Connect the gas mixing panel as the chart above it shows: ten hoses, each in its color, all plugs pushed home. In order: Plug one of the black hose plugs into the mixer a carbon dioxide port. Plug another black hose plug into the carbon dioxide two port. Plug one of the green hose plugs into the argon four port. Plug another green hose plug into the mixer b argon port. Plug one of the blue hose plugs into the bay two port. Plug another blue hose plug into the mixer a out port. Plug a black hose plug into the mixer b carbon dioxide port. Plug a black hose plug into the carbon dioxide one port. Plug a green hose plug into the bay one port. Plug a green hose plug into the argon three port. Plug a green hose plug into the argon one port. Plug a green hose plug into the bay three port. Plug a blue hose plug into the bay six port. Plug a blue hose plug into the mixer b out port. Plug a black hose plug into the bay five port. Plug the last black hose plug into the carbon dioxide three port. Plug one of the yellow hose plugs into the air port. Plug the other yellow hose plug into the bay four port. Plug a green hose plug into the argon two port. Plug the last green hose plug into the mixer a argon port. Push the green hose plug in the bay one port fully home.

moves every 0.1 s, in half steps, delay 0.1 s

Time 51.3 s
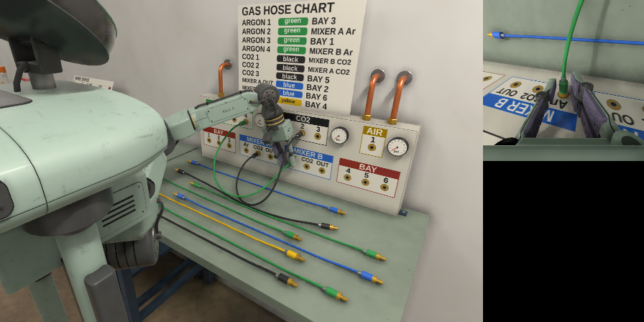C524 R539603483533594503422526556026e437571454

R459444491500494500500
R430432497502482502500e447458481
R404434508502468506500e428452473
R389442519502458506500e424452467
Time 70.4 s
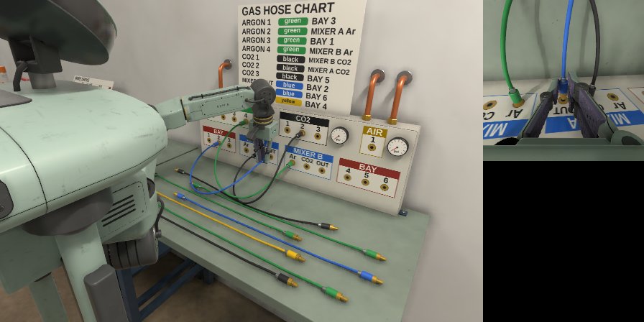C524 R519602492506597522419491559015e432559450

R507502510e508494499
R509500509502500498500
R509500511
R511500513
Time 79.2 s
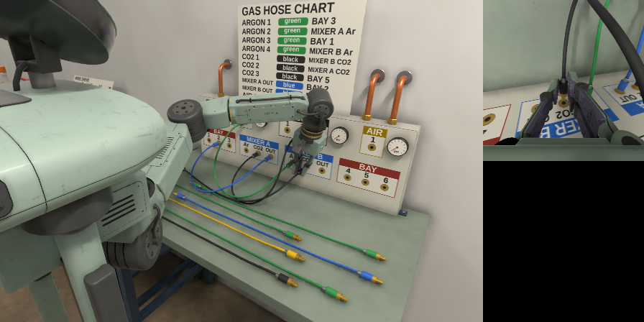C524 R548603469492595532422474557015e462556447

R507498510
R507498510500498500500
R509500509
R509500509
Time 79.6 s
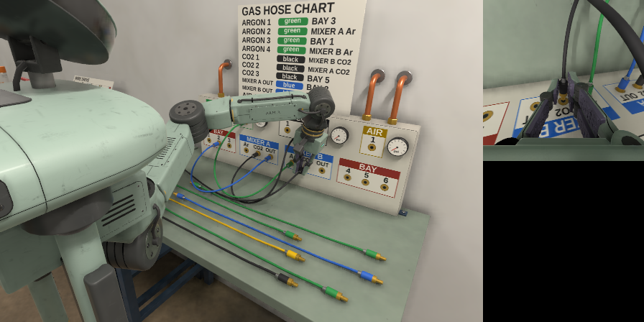C524 R549603471492595531421475557015e464556447

R507500510
R507500510502500500500
R509502511
R509502511502502498500
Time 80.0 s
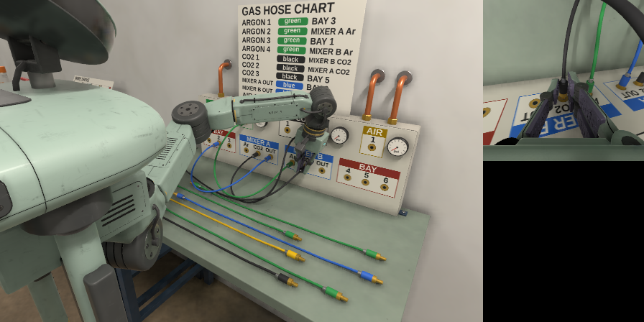C524 R550603472492595531421475556015e466557447

R509502513502502496500
R511502513
R513502517504500498500
R513502517
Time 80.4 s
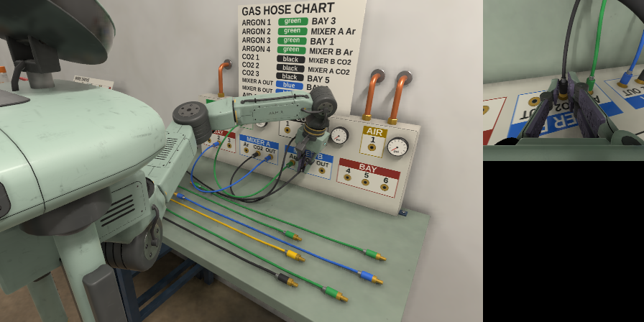C524 R551603473492595531422475557015e466557447

hold
hold
hold
hold
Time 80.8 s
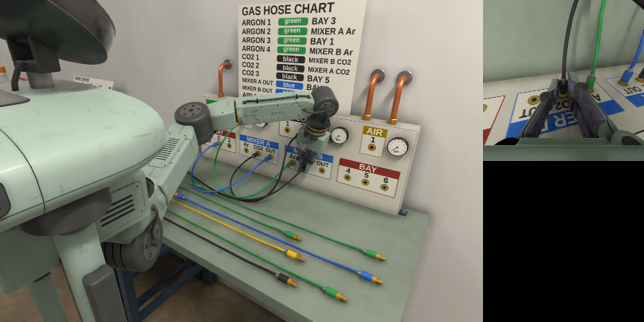C524 R551603474491594532422474556015e468558447

hold
hold
R504500506502500498500
R502500502500500500511
hold
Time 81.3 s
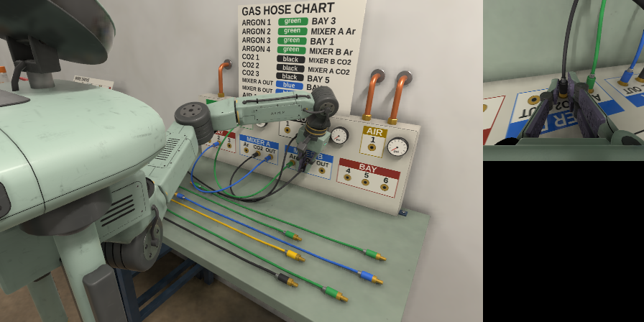C524 R551603474491594532422474556015e467558447

R500500500
R500500498500500500500
R500494498
R501468488e503478490
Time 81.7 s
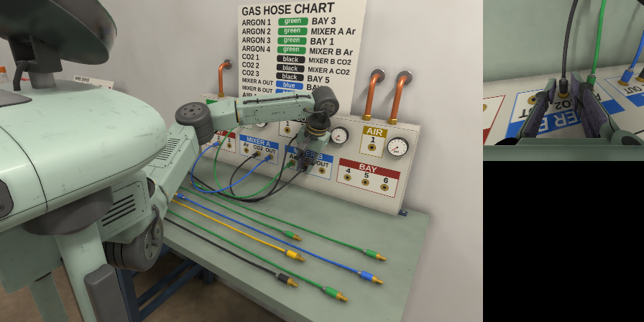C524 R551603474491594532422474556026e468558447

R502434474e505462482
R499404462500498500500e504452474
R489390459500496498500e500446472
R462394466498488498500
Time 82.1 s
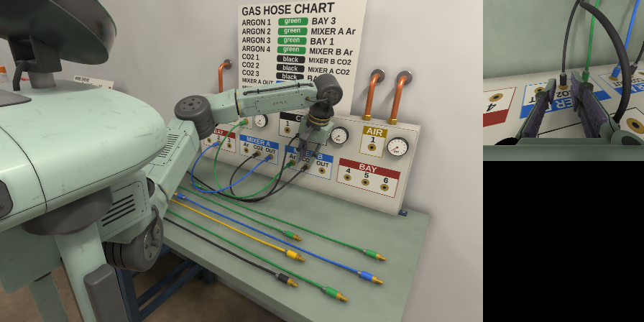C524 R552594471491595531422474556026e469551443

R428406479498480498504
R402442498498472496500
R383468514498466494500e398478505
R375492524496464494500e390490505
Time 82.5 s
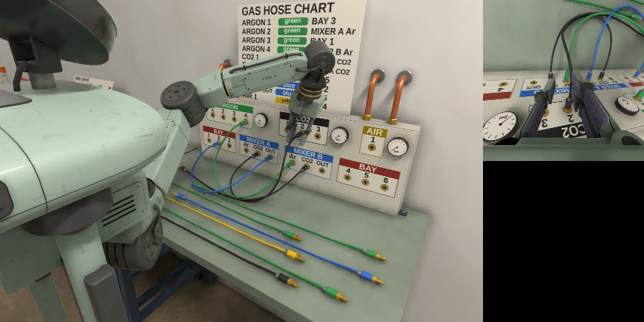C524 R539572465490595530414477546030e459542441

R371500527496464494500e386496502
R372506529496464494500e390504499
R372506529498464494500e391506493
R374510534498464494500e397510487
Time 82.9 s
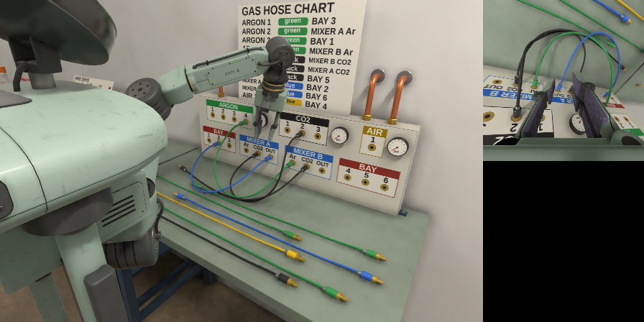C524 R514571470488596525405482524030e436541441

R376514540498464494500e401516485
R383522548498462494500e413520484
R387528556500462494500e421524483
R396536563502464496500e435526486
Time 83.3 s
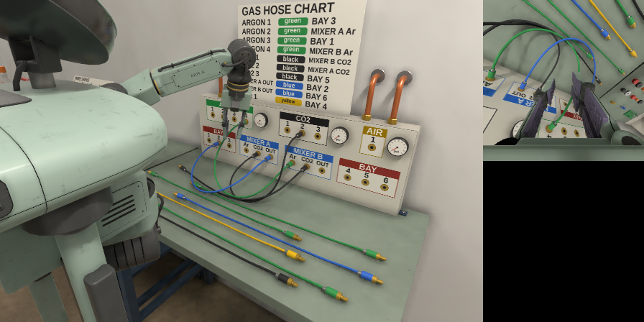C524 R492573476487597522401487503030e416544438

R402540569502464496500e445528490
R405544576502464494500e453530493
R409546578504464494500e460532495
R413548578504466494500e468532498
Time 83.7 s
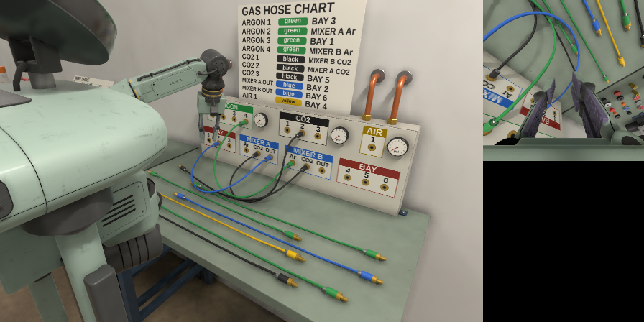C524 R468582492486597518404491473030e403550436

R415548580504466494500e474530500
R415548580504466496500e482530503
R419546576506466496500e486528505
R432538563506472498500e490524505
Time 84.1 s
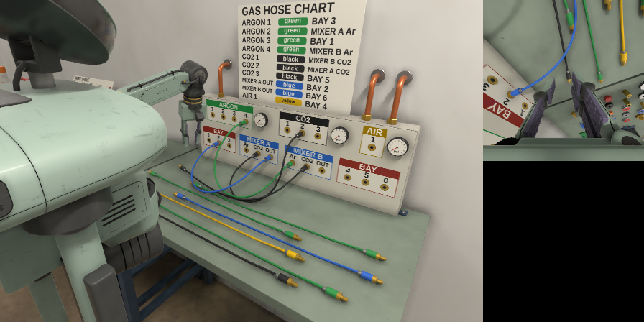C524 R451592508486598516413496451030e398557436

R451528545506480498500e494516504
R472516528504488498500
R485508515502494500500
R494502506
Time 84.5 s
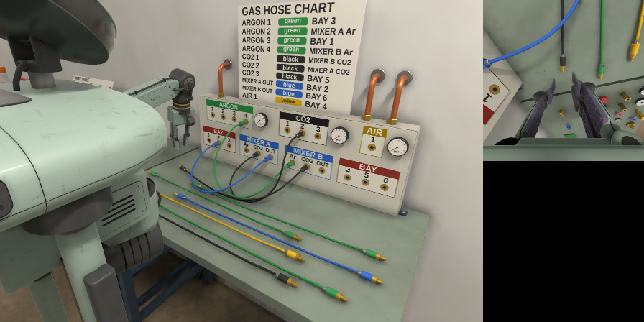C524 R439598518486598517422499437030e397561437

hold
hold
hold
R506524496
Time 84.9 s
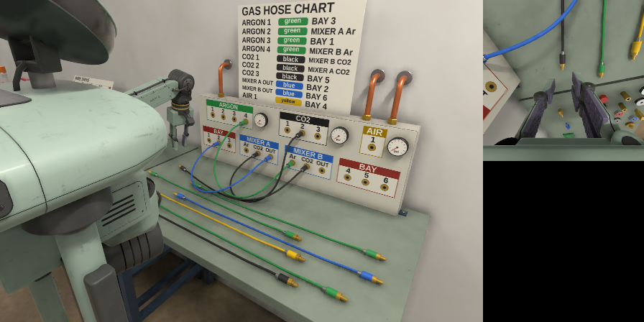C524 R439598519485597517422499437030e397561437

R511552491
R513574489500502498500
R511578489502502498500e480532497
R507574491
